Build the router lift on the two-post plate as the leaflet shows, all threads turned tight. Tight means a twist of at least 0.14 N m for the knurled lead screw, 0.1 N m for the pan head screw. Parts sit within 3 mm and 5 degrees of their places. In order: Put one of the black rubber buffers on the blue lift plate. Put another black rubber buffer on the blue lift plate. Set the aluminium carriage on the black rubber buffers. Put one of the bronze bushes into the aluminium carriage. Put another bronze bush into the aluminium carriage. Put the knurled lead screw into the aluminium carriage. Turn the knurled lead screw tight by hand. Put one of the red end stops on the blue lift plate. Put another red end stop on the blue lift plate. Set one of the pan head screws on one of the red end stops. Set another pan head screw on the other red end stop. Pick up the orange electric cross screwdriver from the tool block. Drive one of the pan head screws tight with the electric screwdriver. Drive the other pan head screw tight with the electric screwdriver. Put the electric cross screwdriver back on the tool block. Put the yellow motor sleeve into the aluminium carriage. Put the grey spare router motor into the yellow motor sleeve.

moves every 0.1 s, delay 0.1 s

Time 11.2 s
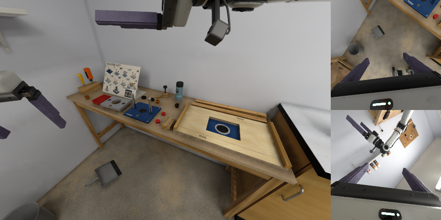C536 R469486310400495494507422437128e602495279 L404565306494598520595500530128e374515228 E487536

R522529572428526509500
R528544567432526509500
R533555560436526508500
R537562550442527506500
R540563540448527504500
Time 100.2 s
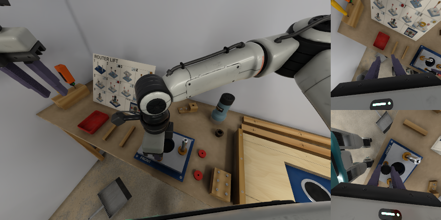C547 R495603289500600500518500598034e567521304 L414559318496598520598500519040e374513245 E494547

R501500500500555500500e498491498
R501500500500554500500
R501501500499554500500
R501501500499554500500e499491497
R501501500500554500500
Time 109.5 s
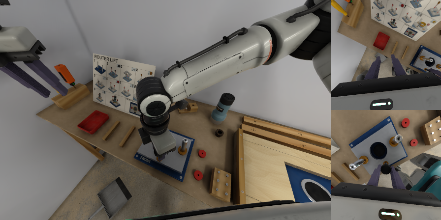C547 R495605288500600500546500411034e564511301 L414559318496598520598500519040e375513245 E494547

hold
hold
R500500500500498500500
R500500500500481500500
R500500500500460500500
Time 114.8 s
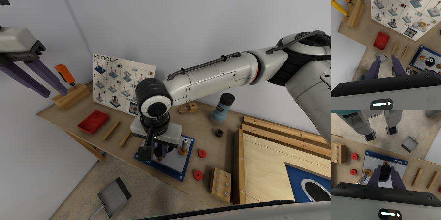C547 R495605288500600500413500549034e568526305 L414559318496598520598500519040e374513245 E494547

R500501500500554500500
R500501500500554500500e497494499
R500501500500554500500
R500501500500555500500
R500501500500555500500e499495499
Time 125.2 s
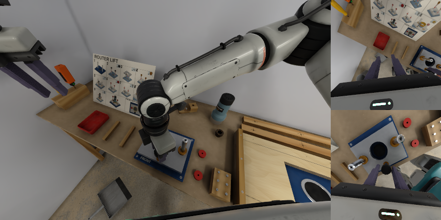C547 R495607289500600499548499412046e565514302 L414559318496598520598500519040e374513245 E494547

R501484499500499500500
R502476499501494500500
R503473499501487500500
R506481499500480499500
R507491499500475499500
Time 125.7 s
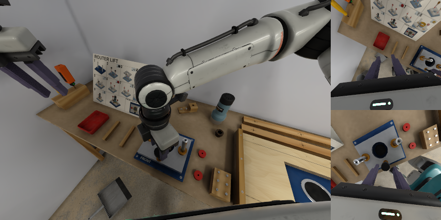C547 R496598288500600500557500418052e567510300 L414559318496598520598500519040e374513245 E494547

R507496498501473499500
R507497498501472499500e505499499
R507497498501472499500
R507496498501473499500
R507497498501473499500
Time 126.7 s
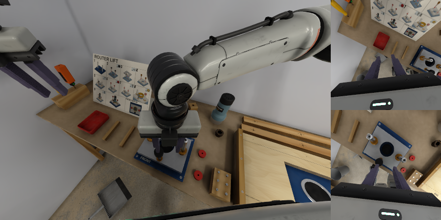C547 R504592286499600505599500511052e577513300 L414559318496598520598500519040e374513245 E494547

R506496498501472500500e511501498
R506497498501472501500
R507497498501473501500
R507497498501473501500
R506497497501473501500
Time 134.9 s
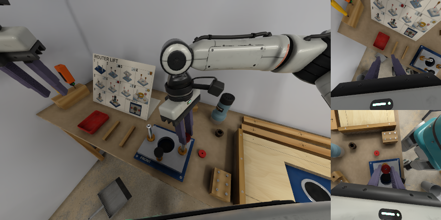C547 R520591295520597484437500422033e581524302 L414559318496598520598500519040e374513245 E494547

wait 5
R500502500
R500504500
R500505500
R500505500
R500505499
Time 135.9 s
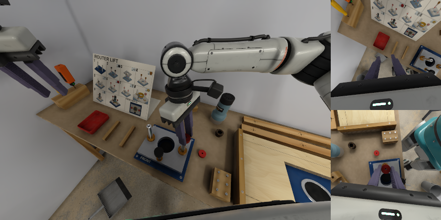C547 R520593295520597484437500422033e582525302 L414559318496598520598500519040e374513245 E494547

R500506500
R500506500
R500506500
hold
R500503500
hold
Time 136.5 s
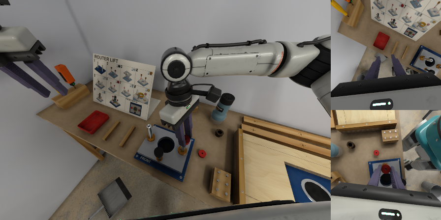C547 R520595296520597484437500422033e582527303 L414559318496598520598500519040e374513245 E494547

hold
R500500500
hold
hold
hold
R500500500500500500519
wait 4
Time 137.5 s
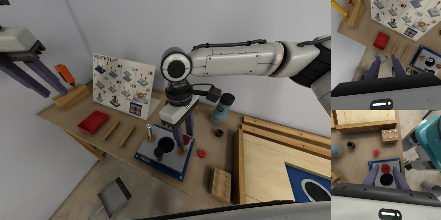C547 R520595295520597484437500422052e582527303 L414559318496598520598500519040e374513245 E494547

hold
R500497500
R500490500
R506483500501500502500
R520481501504500505500
R532490501506500508500
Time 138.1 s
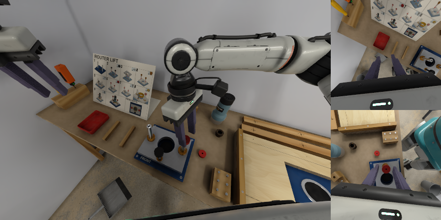C547 R524589296516598487437500422052e588524300 L414559318496598520598500519040e375513245 E494547

R537509502507500509500
R535528502507500508500e553517472
R527542502505499506500e542521475
R519548501503499505500
R515549501503500504500
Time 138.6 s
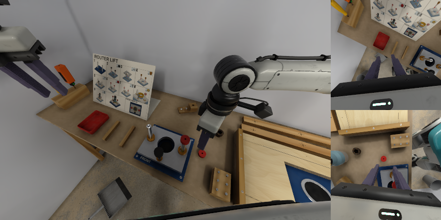C547 R539602297503600497438499422052e610531289 L414559318496598520598500519040e374513245 E494547

R512543501
R507530500502500501500
R502518500
R500508500
hold
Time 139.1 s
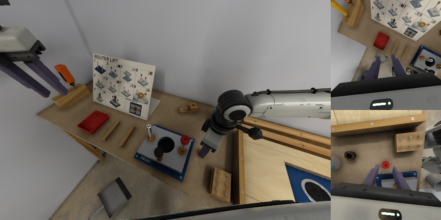C547 R543619297500600500438500422052e617541283 L414559318496598520598500519040e374513245 E494547

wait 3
R500504500
R500511500
R500519500
R500524501
R500520501
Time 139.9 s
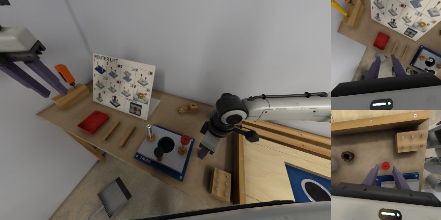C547 R543625297500600500438500422052e616545284 L414559318496598520598500519040e374513245 E494547

R500514500
hold
R500502500
hold
hold
R500500500499500500460
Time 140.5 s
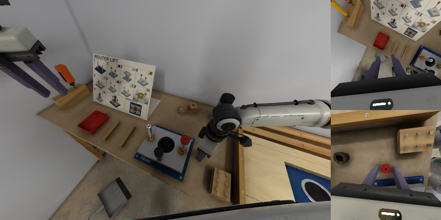C547 R543630297500600500438500422052e616547284 L414559318496598520598500519040e374513245 E494547

R500500500499500500460
R500500500500500500460
hold
R500500500500500500463
hold
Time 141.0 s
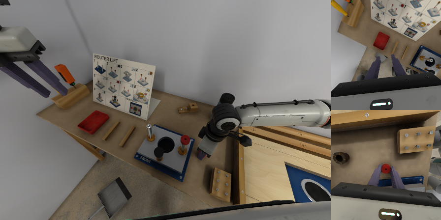C547 R543630297500600500438499422033e616547284 L414559318496598520598500519040e374513245 E494547

R500498500
R500492500e500492501
R500483500
R500470500
R498458500
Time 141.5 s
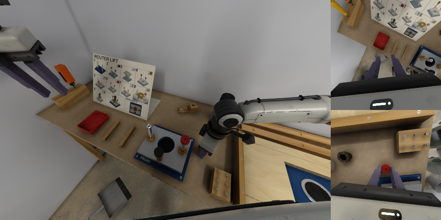C547 R543625297500600500438499422033e616544284 L414559318496598520598500519040e375513245 E494547

R494451501
R490449502500499500500
R487449503500498500500
R484451504499498499500e485475512
R475460506499497499500e475476518
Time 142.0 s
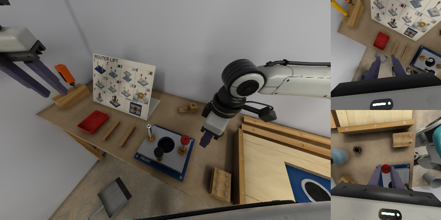C547 R537595298500600500439500421033e612530287 L414559318496598520598500519040e374513245 E494547

R465471509500495500500e466481522
R456484511500494500500
R451493512500494500500
R449497513500494501500
R448498513501494501500e451496517
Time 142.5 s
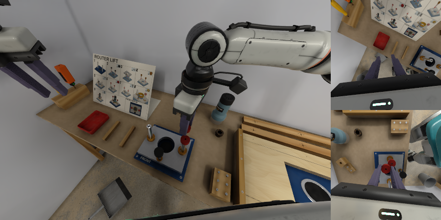C547 R514586304501600499448499415033e588524300 L414559318496598520598500519040e375513245 E494547

R448498513501494501500e450496513
R449499513501493501500e451497509
R452504513501494501500e453502506
R458509512501495501500e461504503
R474514507
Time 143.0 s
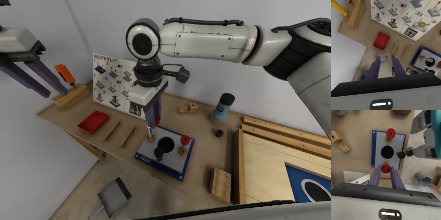C547 R487587310501600499458499409033e562524305 L414559318496598520598500519040e375513245 E494547

R490516504501498501500
R498511502
hold
hold
hold
hold
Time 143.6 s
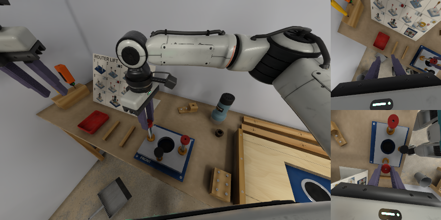C547 R485592311500600500460500408033e559526305 L414559318496598520598500519040e374513245 E494547

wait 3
R501501501
R501502501
R500504500
R500505500
R500505500
R500505500
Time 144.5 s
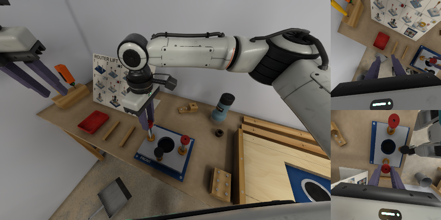C547 R485593311500600500460500408033e560527305 L414559318496598520598500519040e375513245 E494547

R500505500
R500505500
R500505500
R500504500
hold
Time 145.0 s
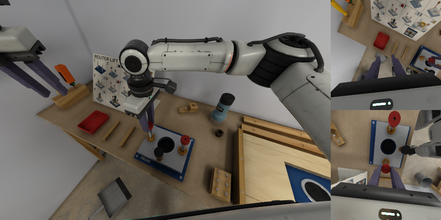C547 R485596312500600500460500408033e560528306 L414559318496598520598500519040e374513245 E494547

hold
R500500500
hold
hold
hold
R500500500500500500515
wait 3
R500497500
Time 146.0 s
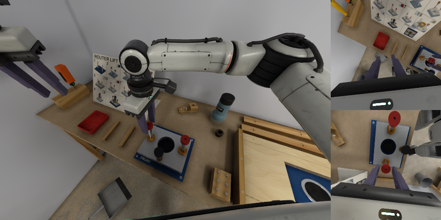C547 R485596311500600500460500408048e560528306 L414559318496598520598500519040e374513245 E494547

R500490500
R502483502500503500500
R507479508500511500500
R512482514500519500500
R515491518500524500500
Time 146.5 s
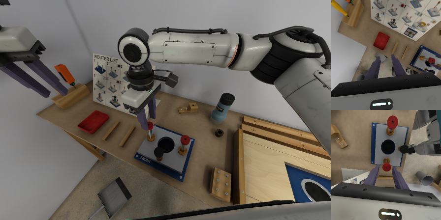C547 R486589313500600500453500412048e561525305 L414559318496598520598500519040e375513245 E494547

R518499519500527500500e514497499
R519503520500527500500e514497499
R518503520500527500500e513499499
R518505520500528500500e513501499
R518507520500528500500
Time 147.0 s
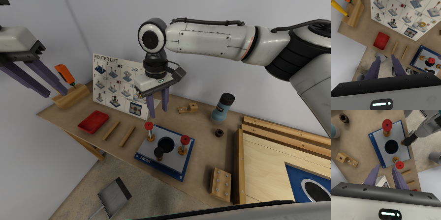C547 R495588323500600500417500445048e568524305 L414559318496598520598500519040e374513245 E494547

R518508520500527500500
R518509520500527499500
R518509520500527499500
R518509520500527500500e509502499
R518510520500527500500e508502499
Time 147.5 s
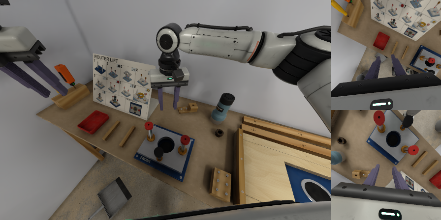C547 R505592334500600499400500494048e574526304 L414559318496598520598500519040e374513245 E494547

R518509520501527500500e508503499
R517509520501527500500e507503499
R517509520500527500500
R518510520500527500500
R518510520500527500500
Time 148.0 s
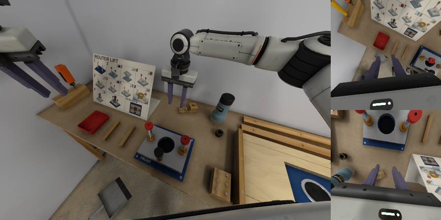C547 R515597345499600500411500545048e578528304 L414559318496598520598500519040e374513245 E494547

R518509520500527500500
R518510520500527499500
R518514520501526499500
R517517519501526500500e498505502
R517518519500526500500
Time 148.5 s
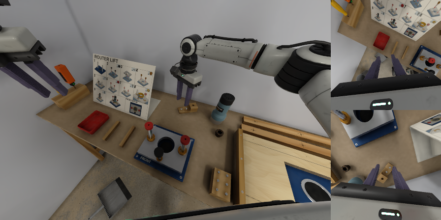C547 R525603356500600500445500583048e579532304 L414559318496598520598500519040e374513245 E494547

R516519519500525500500
R514523517501523500500
R512524513501518500500
R507522508500510500500
R503516503500504500500
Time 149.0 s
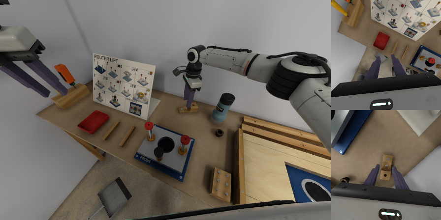C547 R534616366499600500488500599048e576539305 L414559318496598520598500519040e374513245 E494547

R500507501
hold
hold
hold
hold
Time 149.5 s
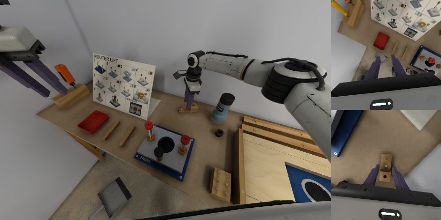C547 R534619366499600500490500599048e576540305 L414559318496598520598500519040e375513245 E494547

R500503500500500499477
R500508500
R500514500
R500517500
R500515500
R500510500
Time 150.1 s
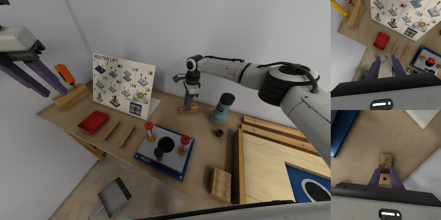C547 R534625366500600500490500599025e575544305 L414559318496598520598500519040e375513245 E494547

hold
R500501500
hold
hold
hold
R500500500500500500475
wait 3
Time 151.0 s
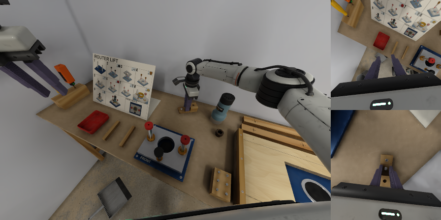C547 R534627367500600500490500599025e574544305 L414559318496598520598500519040e375513245 E494547

hold
hold
R500496500
R500489500e503492499
R500478498e506485499
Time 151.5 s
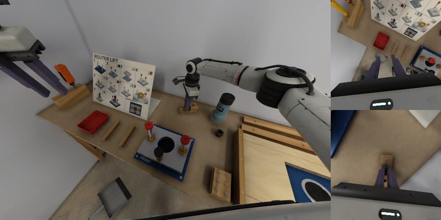C547 R534626366500600500490500599010e575544305 L414559318496598520598500519040e375513245 E494547

R499465495500502500500e509480498
R497461485500508500500e515476497
R494467470500516500500
R492475459499521500500
R491478455499524500500
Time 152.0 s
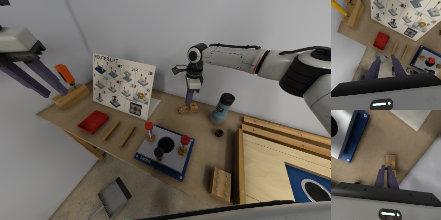C547 R532609357500600501507499600010e582534303 L414559318496598520598500519040e375513245 E494547

R490480455499524500500
R490480455499524500500e516484491
R491480454499524501500e512483492
R491480454499524501500e511484492
R491480454498524500500e508485493
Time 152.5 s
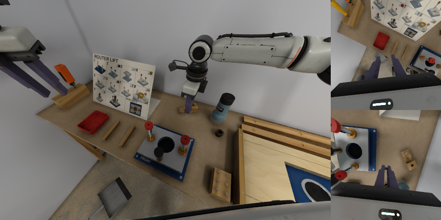C547 R527597332500600502550498587010e593525298 L414559318496598520598500519040e375513245 E494547

R490480455498525500500e504485494
R490480455499525500500e502484494
R490480455499524500500e500483495
R490484455499524500500e498484496
R490491457499523500500e496486497
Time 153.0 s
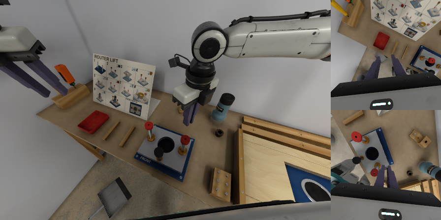C547 R522587308501600501583499556010e596516294 L414559318496598520598500519040e374513245 E494547

R493501467499518500500e495491499
R496509483499509501500
R498511494499503501500
hold
R499502500
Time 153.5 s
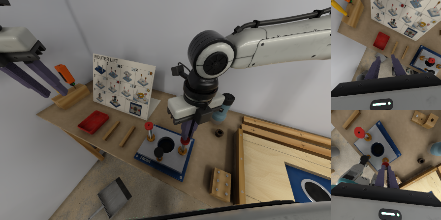C547 R520589296500600500593500536010e594513294 L414559318496598520598500519040e374513245 E494547

hold
hold
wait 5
R500502500
R500504500
R500504500
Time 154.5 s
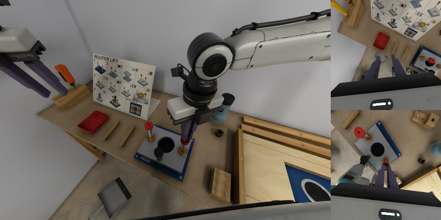C547 R519589296500600500593500536010e594513294 L414559318496598520598500519040e374513245 E494547

R500504500
R500505500
R500505500
R500503500
hold
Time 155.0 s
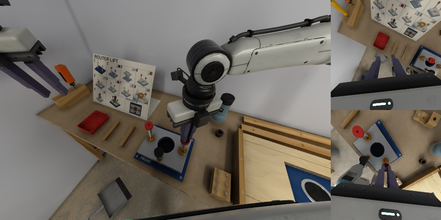C547 R519592296500600500593500536010e594514295 L414559318496598520598500519040e374513245 E494547

hold
R500500500500500500514
hold
hold
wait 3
R500496500
